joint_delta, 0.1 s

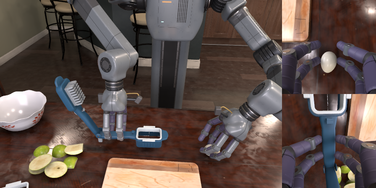R joints -60 143 38 107 96 -48 58, 672 -203 69, 17 1 -98, 98 4 17, 27, tips 22 -23 174, 22 23 174, -22 22 174, -22 -23 174. L joints 42 37 -40 72 -99 83 -164, 676 129 42, -1 -53 -85, -100 1 1, 35, tips 22 27 176, 22 -28 176, -22 -29 176, -22 29 176. Torso joints 586. Camera 1250 -52 624, -83 -9 -55, -10 99 0

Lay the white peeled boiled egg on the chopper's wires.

R533489521522529467449485t500508498i500486494m500488496r500516495 L500501500501500500500495t500498499i500505499m500506499r500494499
